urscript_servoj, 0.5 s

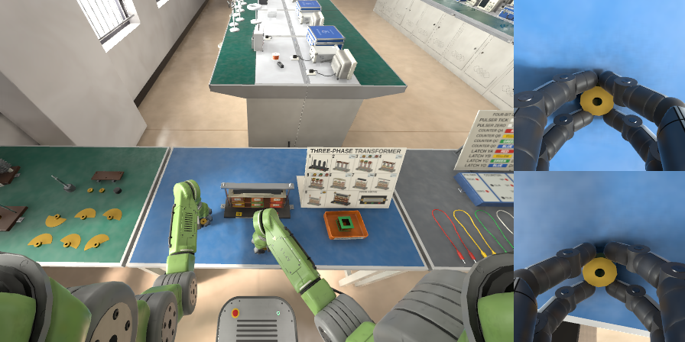R joints -31 -31 55 63 146 106 -109, 356 -32 835, 0 0 -100, 28 -96 0, 6, tips 18 -10 146, 18 12 146, -18 13 146, -18 -12 146. L joints 7 5 5 86 140 118 59, 465 246 836, 0 0 -100, -28 96 0, 0, tips 18 7 147, 18 -10 147, -18 -13 147, -18 11 147. Torso joints 831. Base. Head 0 52. Camera 107 1 1671, 61 0 -79, 0 -100 0
servoj([-0.5435, -0.5356, 0.9658, 1.1000, 2.5501, 1.8519, -1.8993]) # right
rq_move(243) # right
set_thumb([0.018, -0.010, 0.146]) # right
set_index([0.018, 0.012, 0.146]) # right
set_middle([-0.018, 0.013, 0.146]) # right
set_ring([-0.018, -0.012, 0.146]) # right
servoj([0.1256, 0.0908, 0.0850, 1.5028, 2.4458, 2.0670, 1.0271]) # left
rq_move(255) # left
set_thumb([0.018, 0.007, 0.147]) # left
set_index([0.018, -0.010, 0.147]) # left
set_middle([-0.018, -0.013, 0.147]) # left
set_ring([-0.018, 0.011, 0.147]) # left
set_torso([0.831])
set_base([0.000, 0.000, 0.0000])
set_head([-0.0003, 0.9090])

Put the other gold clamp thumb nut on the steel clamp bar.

servoj([-0.5224, -0.6559, 1.2027, 1.1837, 2.3967, 2.1419, -2.0838]) # right
rq_move(255) # right
set_thumb([0.018, -0.005, 0.146]) # right
set_index([0.018, 0.011, 0.147]) # right
set_middle([-0.018, 0.004, 0.147]) # right
set_ring([-0.018, -0.011, 0.146]) # right
servoj([0.1135, 0.0111, 0.3024, 1.6385, 2.1289, 2.5409, 0.7749]) # left
set_thumb([0.018, -0.005, 0.141]) # left
set_index([0.018, 0.009, 0.139]) # left
set_middle([-0.018, 0.004, 0.139]) # left
set_ring([-0.018, -0.008, 0.139]) # left
set_base([0.000, 0.000, -0.0001])
